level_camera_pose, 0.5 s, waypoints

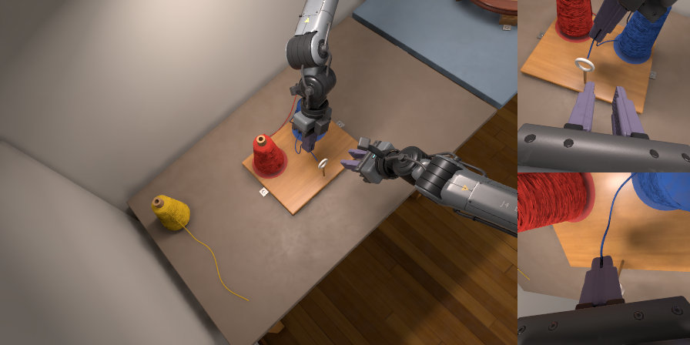R -42 932 492, -19 94 -29, 73 34 60, 2. L 67 914 432, -58 67 46, 63 0 78, 26. Base. Camera 1056, -17 90 41, 98 19 0
R490733373481594471573534560002 L517729358442567546563500578026 B500500500

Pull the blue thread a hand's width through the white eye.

R490733373481594471573534560000
